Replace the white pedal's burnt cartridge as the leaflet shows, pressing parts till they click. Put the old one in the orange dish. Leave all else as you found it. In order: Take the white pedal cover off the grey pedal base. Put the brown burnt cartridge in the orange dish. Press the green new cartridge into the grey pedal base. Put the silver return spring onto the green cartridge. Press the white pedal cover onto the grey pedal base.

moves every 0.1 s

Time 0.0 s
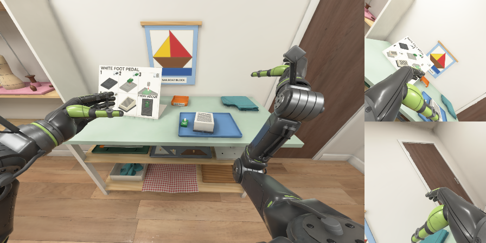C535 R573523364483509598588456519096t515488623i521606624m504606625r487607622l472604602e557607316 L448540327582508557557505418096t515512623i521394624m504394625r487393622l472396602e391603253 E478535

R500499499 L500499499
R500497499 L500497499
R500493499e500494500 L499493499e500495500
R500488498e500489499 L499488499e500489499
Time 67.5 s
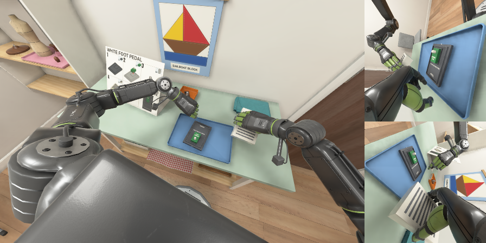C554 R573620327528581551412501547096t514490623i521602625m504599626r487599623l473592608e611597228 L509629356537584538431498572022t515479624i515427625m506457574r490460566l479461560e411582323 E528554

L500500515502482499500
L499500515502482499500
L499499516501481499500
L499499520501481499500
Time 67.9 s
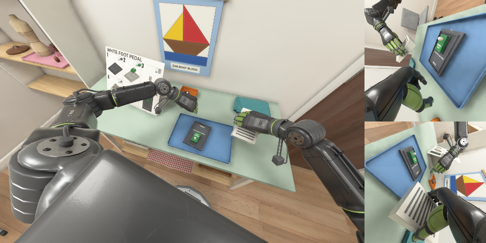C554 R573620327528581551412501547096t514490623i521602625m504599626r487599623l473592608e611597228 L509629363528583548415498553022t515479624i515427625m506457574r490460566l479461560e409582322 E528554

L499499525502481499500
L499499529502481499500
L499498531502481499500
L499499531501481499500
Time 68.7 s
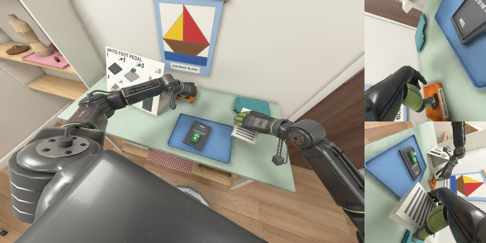C554 R573620327528581551412501547096t514490623i521602625m504599626r487599623l473592608e611597228 L506629392497581558400500495022t515479624i515427625m506457574r490460566l479461560e419587325 E528554

L499499532501481499500
L498499531502482499500
L498500527502484500500
L499504518501490500500
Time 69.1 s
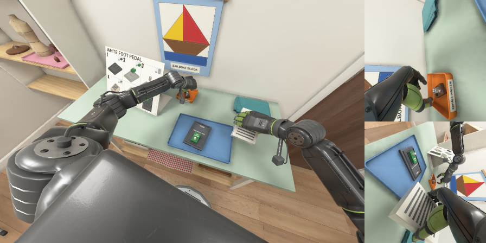C554 R573620327528581551412501547096t514490623i521602625m504599626r487599623l473592608e611597228 L505629404484581557404502471022t515479624i515427625m506457574r490460566l479461560e429589327 E528554

L500509508501495500500
L500506502
hold
hold
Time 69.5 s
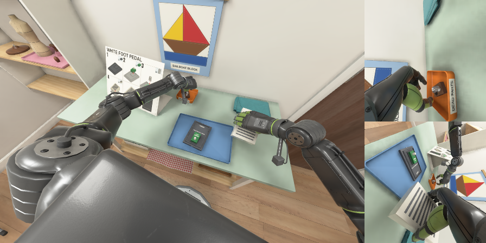C554 R573620327528581551412501547096t514490623i521602625m504599626r487599623l473592608e611597228 L505632408480580556407502464022t515479624i515427625m506457574r490460566l479461560e431591327 E528554

L500506498
L500512498501501501500
L500512498
L500508499
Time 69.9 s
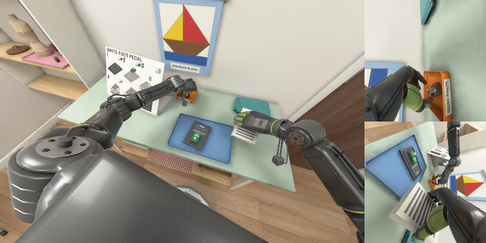C554 R573620327528581551412501547096t514490623i521602625m504599626r487599623l473592608e611597228 L505636408480580557406502465022t515479624i515427625m506457574r490460566l479461560e432593326 E528554

L499507499
L499506499
Rt499540503i499485503m501479499 L500503499
hold
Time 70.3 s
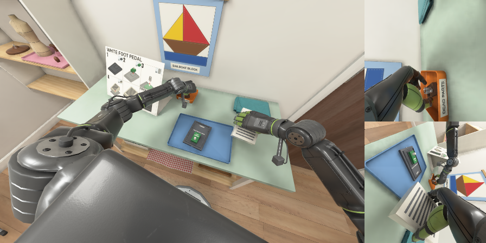C554 R573620327528581551412501547096t515490623i520602625m504599626r487599623l473592608e611597228 L505639408480580557406502465022t515479624i515427625m506457574r490460566l479461560e432594326 E528554

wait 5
L500498499
hold
hold
hold
Lt500496500i500505500
hold
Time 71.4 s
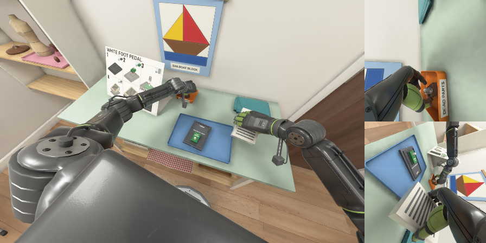C554 R573620327528581551412501547096t515490623i520602625m504599626r487599623l473592608e611597228 L505639408480580557406502465020t515478624i515428625m506457574r490460566l479461560e432594326 E528554

Lt500496500i500505500
Lt500497500i500505500
Lt500497500i500505500
Lt500497500i500505500
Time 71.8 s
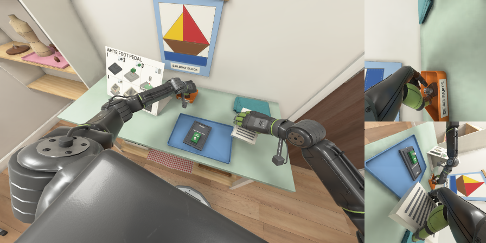C554 R573620327528581551412501547096t515490623i520602625m504599626r487599623l473592608e611597228 L505639408480580557406502465012t515473624i515435626m506457574r490460566l479461560e432594326 E528554

Lt499497500i500506500
Lt499496500i500506500
Lt500496500i501506500
Lt501500500i500502499
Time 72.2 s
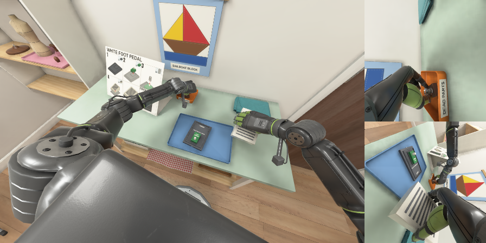C554 R573620327528581551412501547096t515490623i520602625m504599626r487599623l473592608e611597228 L505639408480580557406502465007t515470624i516440626m506457574r490460566l479461560e432594326 E528554

Lt501496499i501506498m500500499r500500499l500500499
Lt501491497i502509496m500500497r500500497l500500498
Lt501488496i502511496l501500497
Lm500500497r500500497
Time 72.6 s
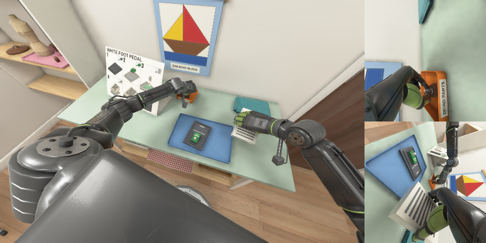C554 R573620327528581551412501547096t515490623i520602625m504599626r487599623l473592608e611597228 L505639408480580557406502465005t515470624i517443625m506456572r490460564l479461558e432594326 E528554

L499495498t501489497i501510497m500500497r500500497l501499497
L500488498t501493498i501506498m500500497r500500497
L500480499t500496499i500504499m500500497r500500497l500500498
L500473499m500500497r500499498l500499498e496487506
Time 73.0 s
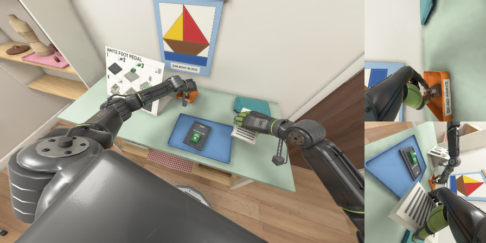C554 R573620327528581551412501547096t515490623i520602625m504599626r487599623l473592608e611597228 L505635408480580557406502465006t515470624i516442625m506456568r491460560l479460554e431592327 E528554

L500474487500503500500
L502482467500507500500r499498500l500499500
L502490452500511500500t501495499r499499500
L502495446500512501500t501493499i501506498r499499499
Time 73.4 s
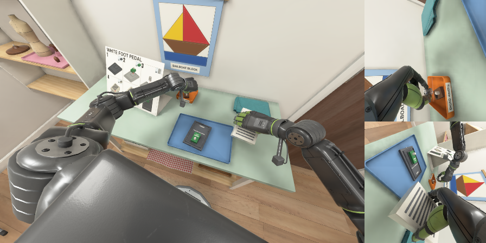C555 R573620327528581551412501547096t515490623i520602625m504599626r487599623l473592608e611597228 L506627396486579559403502474006t515470624i516442625m506456567r490459559l479459554e423589325 E528554

L503498444500512501500t501492499i501507498m500499498l500500499
L503500444500513500500t501491498i501508497r500499498l500499498
L503500444500513500500t502490497i502509497m500499498r500499498
L503499445500514501500t502489497i502510497m500500498r500499498
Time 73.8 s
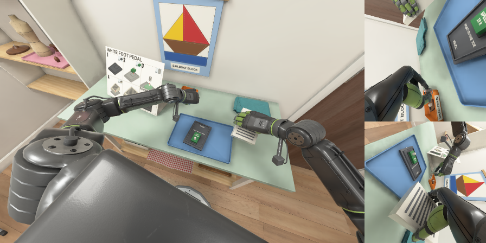C554 R573620327528581551412501547096t515490623i520602625m504599626r487599623l473592608e611597228 L508627372497579562400501493006t515469624i516442625m506455565r490458557l478458552e412589320 E528554

L503499447500516501500l500500499
Rt498540503i501484503 L503500448499518500500r500499499
L502500450499519500500
L502499450500519501500
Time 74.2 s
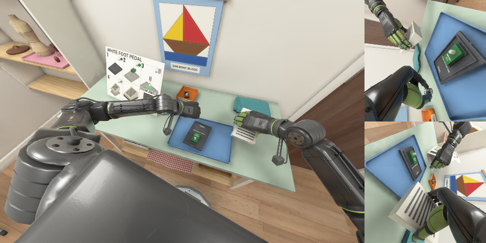C554 R573620328528581551412501547096t515490623i521602625m504599626r487599623l473592608e611597228 L510627350512578561402500519005t515469624i517442626m506455563r490457556l478458551e406586317 E528554

L502499451500519501500
L502499451500519500500
L502500455500518500500
L502501461500516500500t502491498i501509497
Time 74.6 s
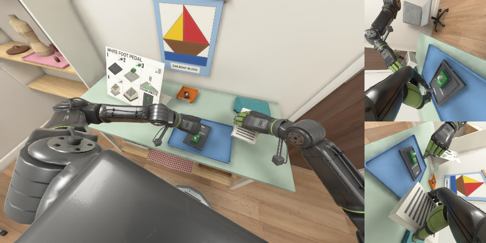C554 R573620328528581551412501547096t515490623i521602625m504599626r487599623l473592608e611597228 L511627329528578556411499546005t515469624i517442626m506455563r490457556l478458551e402584315 E528554

L501504472500513500500t502490497i501510496
L500510486500509501500t501494498i500506498
L500510496500506501500t501496499i500503499m500500501r500501501l501500501
L500505499m500500502r500501502l501501502
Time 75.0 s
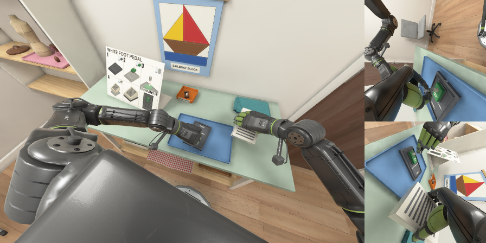C554 R573620328528581551412501547096t515490623i521602625m504599626r487599623l473592608e611597228 L512631321535578552419498558006t516470624i516442625m506455563r490457556l478458551e402584315 E528554

hold
Lm500501502r500500502
hold
L500499499500500499500
L500500500500500498500
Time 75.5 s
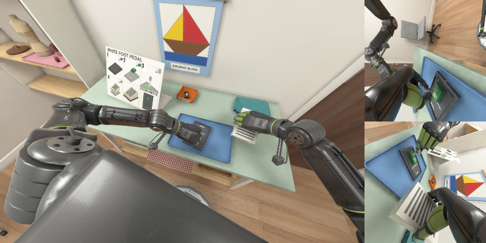C554 R573620328528581551412501547096t515490623i521602625m504599626r487599623l473592608e611597228 L512631321536578551419498559006t516470624i516442625m507456566r490458559l479459553e402584315 E528554

L501501500500500497500
L501501500500500497500
L500500500500500497500
L500501500499500497500
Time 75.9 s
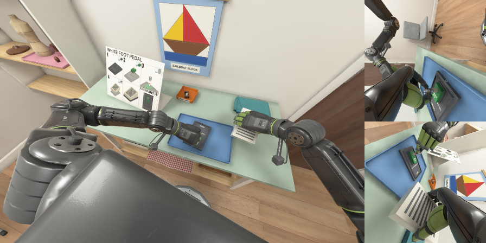C554 R573620328528581551412501547096t515490623i521602625m504599626r487599623l473592608e611597228 L512632322539577551419502559006t516470624i516442625m507456566r490458559l479459553e400584314 E528554

L500503499
L500506499500500499500
L500508499
L500508499
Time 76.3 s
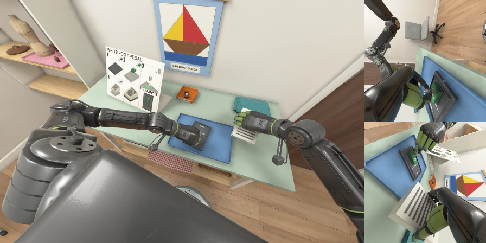C554 R573620328528581551412501547096t515490623i521602625m504599626r487599623l473592608e611597228 L512634322541576551419504559006t516470624i516442625m507456566r490458559l479459553e400585313 E528554

L500506499
hold
Lt500495499m500500501l500500501
hold
